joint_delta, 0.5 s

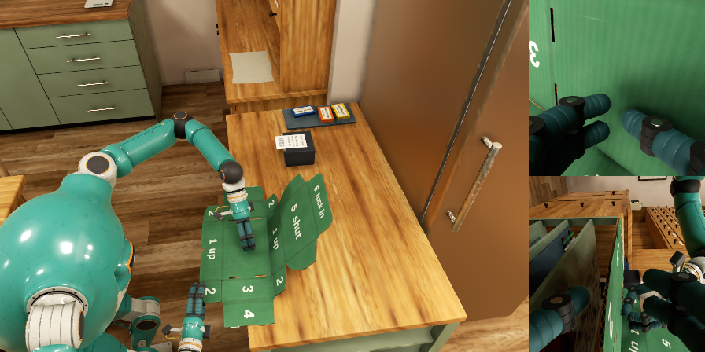R joints 17 59 -13 129 131 -36 -83, 358 -92 858, 19 98 -5, -1 6 100, 39, tips 0 -29 146, 12 27 147, -12 27 147. L joints 98 66 -65 110 99 -54 -25, 513 42 873, 11 -59 -80, -1 80 -60, 8, tips 0 12 144, 12 -13 147, -12 -13 147. Torso joints 376. Base. Camera 490 -683 1898, 8 70 -71, 99 -14 -3

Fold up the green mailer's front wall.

R797697220608316767829501t500499500i500500500m500500500 L495496495496496501497521t500521506i500500500m500500500 B500500500
